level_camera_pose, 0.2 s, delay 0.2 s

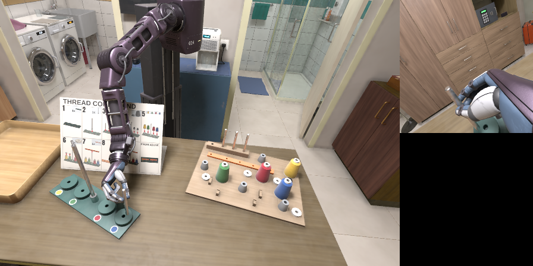R -189 548 372, 64 43 -64, -72 3 -70, 5, tips 12 30 106, 21 47 105, 6 47 105, -9 36 48, -18 35 44. Base. Camera 1516, 5 61 79, 100 -7 0
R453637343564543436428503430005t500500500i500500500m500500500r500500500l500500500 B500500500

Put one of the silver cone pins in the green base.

R449637343562543435427503432000t501510497i499495498m499495498
